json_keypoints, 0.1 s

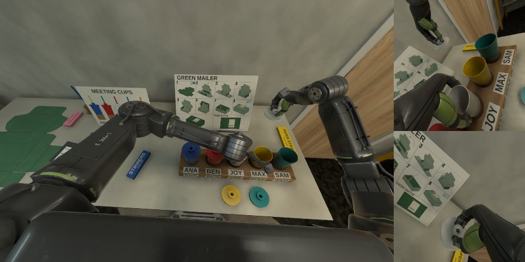R 536 -336 201, 0 -1 -100, 100 3 0, 22, tips 15 29 124, 24 66 125, 6 65 125, -10 42 56, -22 42 51. L 359 -167 115, 2 0 -100, -81 59 -1, 68, tips 16 -5 125, 24 -87 126, 6 -90 126, -10 -43 56, -22 -42 51. Base. Head 3 54. Camera 97 1 632, 59 3 -81, 5 -100 0
{"right": {"points": [535.7, -335.5, 321.3, 515.2, -336.9, 201.3, 556.9, -335.5, 201.4], "thumb": [15.2, 29.2, 123.7], "index": [23.7, 66.5, 125.3], "middle": [5.7, 65.4, 124.9], "ring": [-10.4, 42.3, 55.7], "little": [-22.1, 42.2, 50.6]}, "left": {"points": [356.3, -167.8, 234.9, 323.1, -141.1, 114.3, 394.4, -193.4, 115.5], "thumb": [15.8, -5.0, 124.6], "index": [23.9, -87.2, 125.7], "middle": [6.1, -89.7, 125.8], "ring": [-10.1, -43.2, 56.0], "little": [-21.9, -41.8, 51.1]}, "base": [0.0, 0.0, 0.000], "head": [0.051, 0.941]}

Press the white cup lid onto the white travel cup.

{"right": {"points": [535.0, -335.4, 321.8, 522.0, -336.6, 201.7, 549.0, -335.7, 201.8], "thumb": [15.5, 40.4, 120.4], "index": [22.9, 60.6, 123.9], "middle": [5.5, 59.0, 122.8], "ring": [-10.7, 42.5, 55.6], "little": [-21.4, 41.3, 50.9]}, "left": {"points": [355.8, -167.7, 235.3, 316.2, -136.4, 114.6, 400.5, -198.2, 116.1], "thumb": [14.9, 3.4, 124.5], "index": [24.0, -96.5, 125.7], "middle": [6.1, -97.3, 125.8], "ring": [-10.1, -41.7, 59.0], "little": [-20.9, -39.7, 53.6]}}
